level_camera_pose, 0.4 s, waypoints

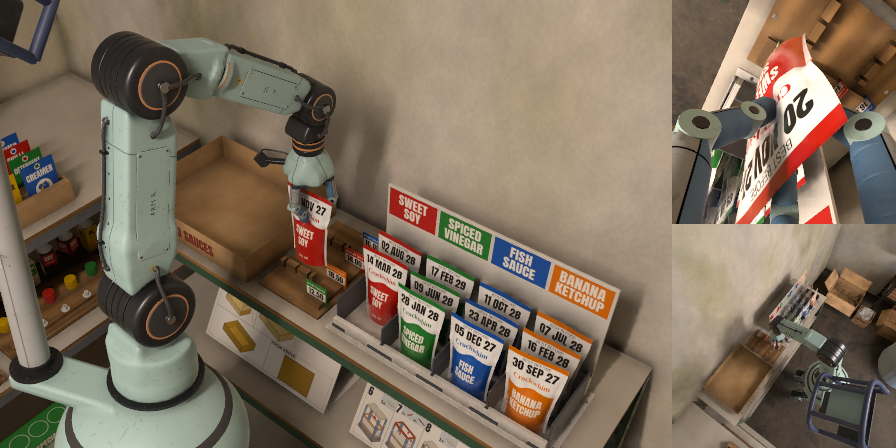R -58 915 1127, -2 100 -1, 61 2 79, 10, tips 0 -13 147, 10 7 146, -11 7 146. Base. Camera 1146, 0 64 77, 100 1 0
R486729532498600499561502579010t500500500i500500500m500500500 B500500500

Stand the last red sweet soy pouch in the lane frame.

R507727511497600498563504578000t500507497i494495496m505496497
